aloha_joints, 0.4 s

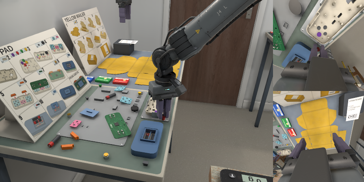R joints -9 -7 13 111 -25 -102 10, 370 -268 257, 0 0 -100, 0 -100 0, 94. L joints -43 16 -9 93 -8 -49 -37, 82 269 32, -1 0 -100, -87 -50 0, 13. Torso joints 744. Base. Camera 9 964 470, 21 -87 -45, -97 -24 0
[-0.743, 0.277, -0.165, 1.630, -0.136, -0.850, -0.639, 0.14, -0.149, -0.129, 0.233, 1.939, -0.441, -1.783, 0.181, 1.00, 0.744, 0.000, 0.000, 0.000]

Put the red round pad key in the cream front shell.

[-0.787, 0.222, -0.140, 1.736, -0.097, -0.929, -0.561, 0.11, -0.149, -0.129, 0.234, 1.939, -0.441, -1.783, 0.181, 1.00, 0.744, 0.000, 0.000, 0.000]
